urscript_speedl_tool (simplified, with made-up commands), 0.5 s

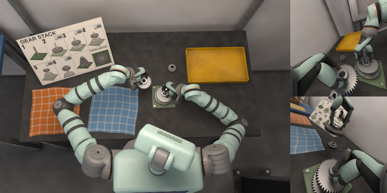R 131 1326 389, -29 94 -18, -52 0 85, 16, tips 15 19 104, 12 57 106, 6 38 53. L 16 1239 431, 27 94 -21, -62 0 -78, 17, tips 13 -17 104, 13 -55 106, 6 -38 52. Base. Camera 1399, 2 96 27, 100 -2 0

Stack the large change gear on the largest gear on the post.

right: speedl(in_tool([-0.009, 0.000, 0.023, 0.00, 0.00, 0.00]), a=5)
right: rq_move(252)
right: set_thumb([0.000, 0.000, 0.000])
right: set_index([0.000, 0.000, -0.002])
right: set_middle([0.000, 0.000, 0.000])
left: speedl(in_tool([0.000, 0.001, 0.000, 0.00, 0.00, 0.00]), a=5)
left: rq_move(249)
left: set_thumb([0.003, 0.001, 0.000])
left: set_index([0.000, 0.000, 0.000])
left: set_middle([0.000, 0.000, 0.000])
set_base([0.000, 0.000, 0.000])
